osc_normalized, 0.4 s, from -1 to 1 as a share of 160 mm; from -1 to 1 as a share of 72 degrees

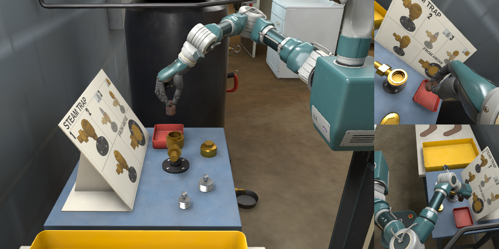R 537 -156 189, -1 0 -100, 100 5 -1, 8, tips 15 34 124, 24 55 126, 7 59 125, -10 41 57, -21 41 52. Base. Camera 493 847 619, -1 -89 -46, -100 1 -1

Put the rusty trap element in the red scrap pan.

[0.056, -0.334, -0.405, 0.003, -0.004, -0.104, 1.00, 0.000, 0.000, 0.000, 0.000, 0.000, 0.000, 0.000, 0.000, 0.000, 0.000, 0.000, 0.000, -0.004, 0.011, -0.010, 0.000, 0.000, 0.000]
